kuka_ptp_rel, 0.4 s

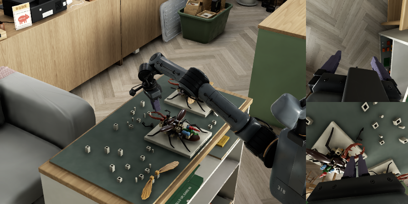R joints 141 42 92 66 57 63 -30, 146 -805 971, -26 4 -96, -11 -99 -1, 13. L joints 22 -10 -37 90 13 -114 26, 462 -37 707, 0 0 -100, 0 -100 0, 94. Torso joints 250. Base. Camera 1135 634 2110, -47 -70 -54, -84 55 2

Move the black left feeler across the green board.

R: PTP_REL {A1 6.78, A2 12.48, A3 16.65, A4 -18.18, A5 -18.38, A6 17.64, A7 20.16}
